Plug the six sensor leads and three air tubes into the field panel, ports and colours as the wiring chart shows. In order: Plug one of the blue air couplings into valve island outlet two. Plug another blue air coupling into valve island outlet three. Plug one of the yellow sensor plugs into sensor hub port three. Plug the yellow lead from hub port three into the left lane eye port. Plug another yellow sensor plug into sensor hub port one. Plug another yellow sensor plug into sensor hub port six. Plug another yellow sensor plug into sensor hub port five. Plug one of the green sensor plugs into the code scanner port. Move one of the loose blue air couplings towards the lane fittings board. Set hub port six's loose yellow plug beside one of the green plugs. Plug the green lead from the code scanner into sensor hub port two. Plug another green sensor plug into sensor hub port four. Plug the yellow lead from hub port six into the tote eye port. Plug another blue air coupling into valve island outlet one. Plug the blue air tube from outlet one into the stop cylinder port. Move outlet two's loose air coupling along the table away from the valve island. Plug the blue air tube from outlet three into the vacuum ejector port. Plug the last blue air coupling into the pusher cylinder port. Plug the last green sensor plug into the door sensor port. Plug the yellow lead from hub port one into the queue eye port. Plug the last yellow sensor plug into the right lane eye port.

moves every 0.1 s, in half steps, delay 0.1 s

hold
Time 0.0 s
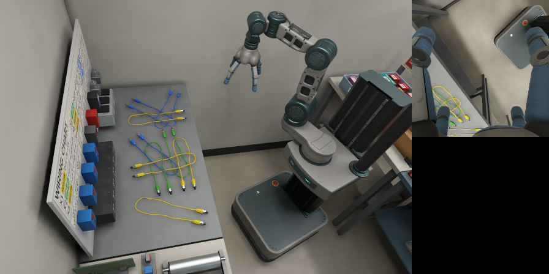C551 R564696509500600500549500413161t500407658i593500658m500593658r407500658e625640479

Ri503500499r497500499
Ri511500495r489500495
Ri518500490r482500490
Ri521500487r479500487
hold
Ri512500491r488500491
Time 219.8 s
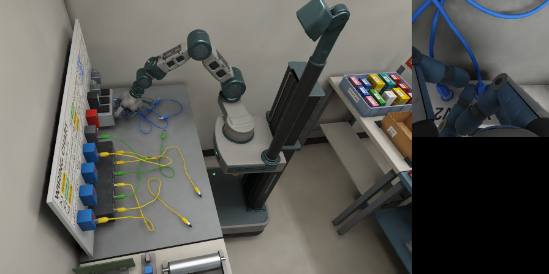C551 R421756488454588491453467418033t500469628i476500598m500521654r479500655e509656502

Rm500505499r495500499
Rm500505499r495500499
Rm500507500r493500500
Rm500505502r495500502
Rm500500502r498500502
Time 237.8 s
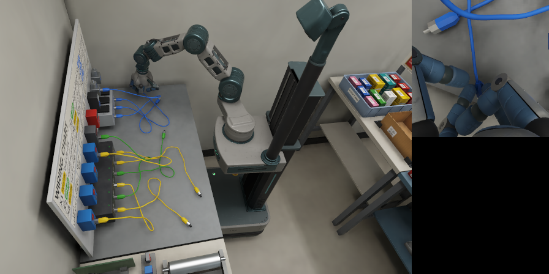C551 R440758540489599511401489505028t500469628i476500598m500516652r478500657e509657518

R562494522500536498500
R563494518500538498500
R565496515500538498500
R565498513500538498500
R567500509500538498500
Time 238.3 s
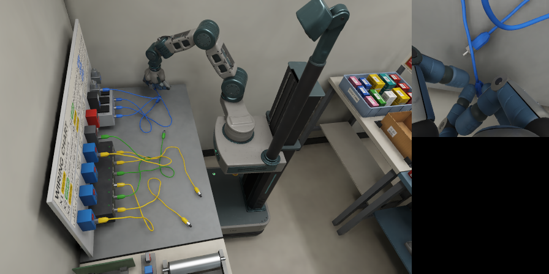C551 R458757545494599513408490539028t500469628i476500598m500516652r478500657e520652518

R567502505500536500500
R566506499500534500500
R562516494500534498500
R552532494502528498500e518504501
R540546497502522500500e504514506
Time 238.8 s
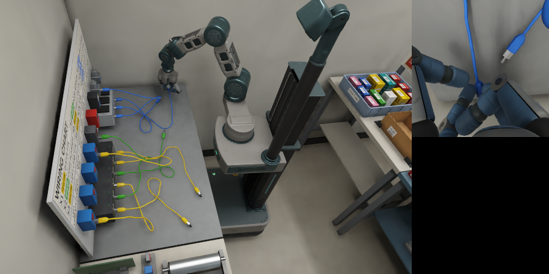C551 R475759545499599515426489566028t500469628i476500598m500516652r478500657e528649518

R528542500500514500500e492512507
R512530499500508500500
hold
hold
R500502500
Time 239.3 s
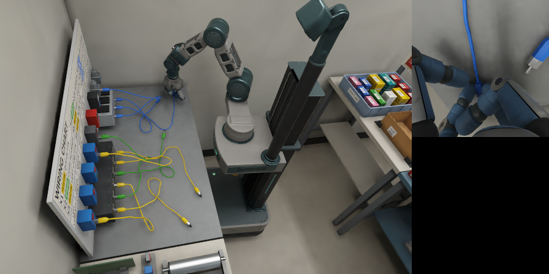C551 R480767545500599516433488573028t500469628i476500598m500516652r478500657e527651519

hold
Rm500505499r495500499
hold
Rm500505499r495500499
Rm500505499r494500500
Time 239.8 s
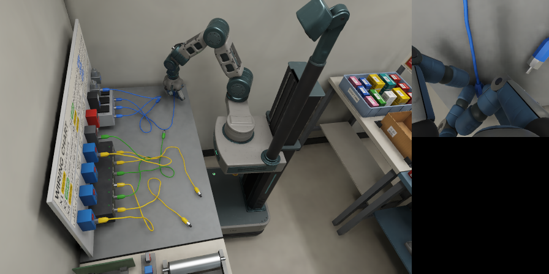C551 R480767545500599516433489573031t500469628i476500598m500519651r475500656e527651519

Rm500508501r495500501
Rm500510504r497500501
Rm500504503r499500501
Rm500501502
Rm500500502
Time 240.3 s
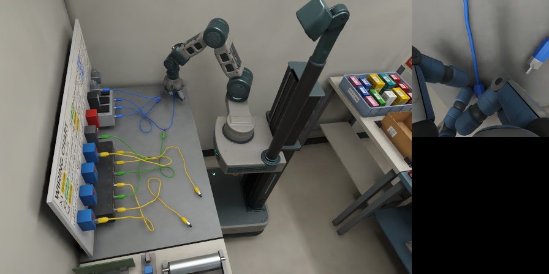C551 R480767545500599516433489573041t500469628i476500598m500528654r469500657e527651519

hold
Rm500501502
Rm500502502
hold
R500496498
R498476496
R491456491502502500500
R474454476510510497500
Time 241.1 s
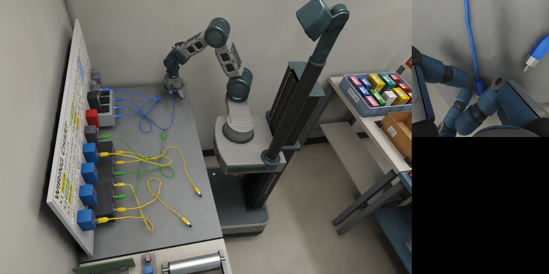C551 R479764545500599516433488573043t500469628i476500598m500531657r469500657e528650518

R459464459518518495500
R444476444524522492500
R440484438526524494500
R444492442526524496500
R450494449524520496500
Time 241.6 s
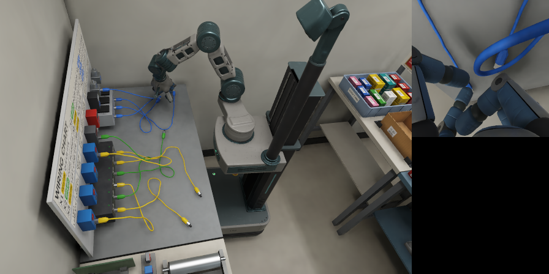C551 R467756533509594532446477581043t500469628i476500598m500531657r469500657e518649507

R468494466516512497500
R483496481
hold
hold
R495514508500506500500
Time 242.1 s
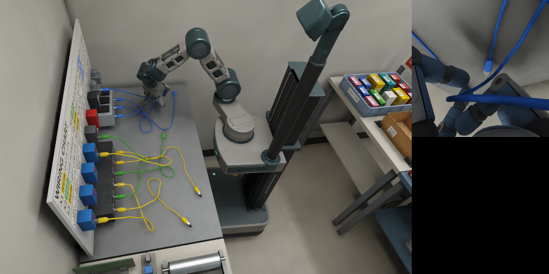C551 R461755526513591540452470583043t500469628i476500598m500531657r469500657e507652499

R491528517502512500500
R489534521502512500500
R489534519500510500500
R491536511
R492536503
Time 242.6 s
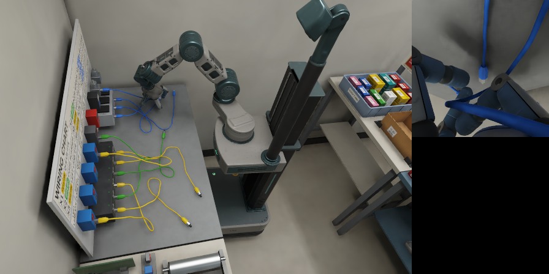C551 R459762531517591539460470587043t500469628i476500598m500531657r469500657e501657500

R491530493
R491524487
R493514486e494514494
R495504488
hold
